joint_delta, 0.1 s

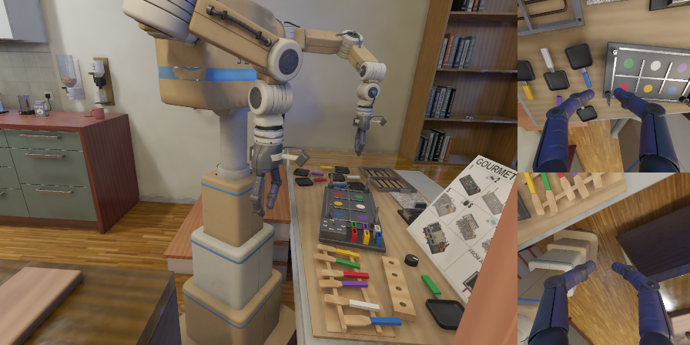R joints 87 44 -110 112 -70 -10 -117, 330 -294 228, 0 0 -100, 7 -100 0, 23, tips 0 -20 146, 0 20 146. L joints 92 52 -123 99 -59 -3 -108, 353 384 208, -1 0 -100, 43 -90 0, 28, tips 0 23 146, 0 -22 146. Torso joints 752. Base. Camera 611 -760 515, -51 78 -35, 83 55 3

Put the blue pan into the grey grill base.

R501500500500498502501499t500501499i500500499 L426516476468583459495501i500499500 T499 B500500500
